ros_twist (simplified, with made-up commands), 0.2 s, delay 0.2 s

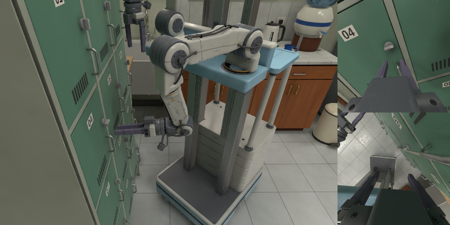R 467 -202 1260, 0 0 -100, 0 -100 0, 80. L 710 -29 1043, 71 -70 -8, -69 -67 -28, 32. Camera 1033 545 1571, -58 -57 -58, -70 71 0

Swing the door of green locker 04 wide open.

right_twist: {linear: {x: 0.000, y: 0.000, z: 0.000}, angular: {x: 0.00, y: 0.00, z: 0.00}}
right_gripper: {position: 0.080}
left_twist: {linear: {x: 0.018, y: -0.020, z: -0.067}, angular: {x: -0.02, y: 0.62, z: 0.08}}
left_gripper: {position: 0.032}
